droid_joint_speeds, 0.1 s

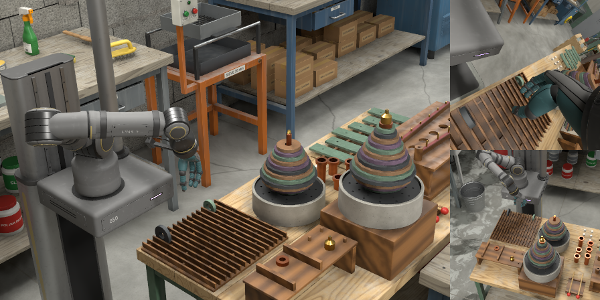R joints 70 60 103 125 -40 68 -54, 334 98 157, 8 -24 -97, -27 93 -25, 30, tips 13 18 104, 18 61 105, 4 61 105. Torso joints 579. Base. Camera 1501 -949 1089, -62 63 -47, 73 68 -4

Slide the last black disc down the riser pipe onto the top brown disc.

[1.08, 0.54, -0.25, 0.30, -0.04, -0.10, -0.36, 0.62, 0.000, 0.000, 0.000, 0.000, 0.000, 0.000, 0.000, 0.000, 0.000, 0.000, 0.000, 0.000, 0.00]
